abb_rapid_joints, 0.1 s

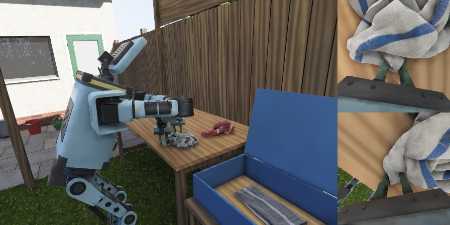R joints 112 21 -110 111 76 -68 41, 407 -42 218, 6 6 -100, 80 -61 1, 30. L joints 105 9 -97 67 88 -75 -60, 558 16 217, -4 -9 -100, -88 47 -1, 30. Torso joints 419. Base. Camera -129 -1114 776, 46 84 -28, 87 -50 -6
T_ROB_R: MoveAbsJ [112.3,21.1,-109.8,111.5,75.5,-68.5,41.2], vmax, fine, tool0;
T_ROB_R: g_MoveTo 30.4;
T_ROB_L: MoveAbsJ [104.7,9.3,-96.6,67.3,88.0,-75.3,-60.1], vmax, fine, tool0;
T_ROB_L: g_MoveTo 29.7;
Set_torso [419.1];
Set_base [0.0,0.0,0.0];

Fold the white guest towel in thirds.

T_ROB_R: MoveAbsJ [112.0,21.4,-109.9,111.2,75.4,-67.9,40.7], vmax, fine, tool0;
T_ROB_R: g_MoveTo 23.5;
T_ROB_L: MoveAbsJ [104.3,8.9,-96.4,65.9,88.5,-75.5,-61.2], vmax, fine, tool0;
T_ROB_L: g_MoveTo 25.0;
Set_base [0.0,-0.1,0.0];
